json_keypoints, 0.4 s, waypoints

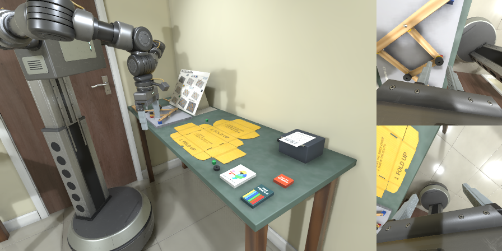R 552 -212 1000, 0 0 -100, 0 -100 0, 110. L 294 303 892, 0 0 -100, -78 -63 0, 36. Base. Camera 890 -866 1261, -26 89 -38, 97 24 -10
{"right": {"points": [552.3, -212.1, 1119.6, 552.3, -147.1, 999.7, 552.2, -277.1, 999.6]}, "left": {"points": [294.4, 303.4, 1012.3, 272.8, 285.8, 892.3, 316.1, 321.0, 892.3]}, "base": [0.0, 0.0, 0.000]}

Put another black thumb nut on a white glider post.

{"right": {"points": [552.2, -211.8, 1119.8, 552.3, -146.8, 999.8, 552.2, -276.8, 999.8]}, "left": {"points": [294.6, 303.4, 1012.7, 273.0, 285.7, 892.7, 316.3, 321.0, 892.7]}, "base": [0.0, 0.0, -0.003]}
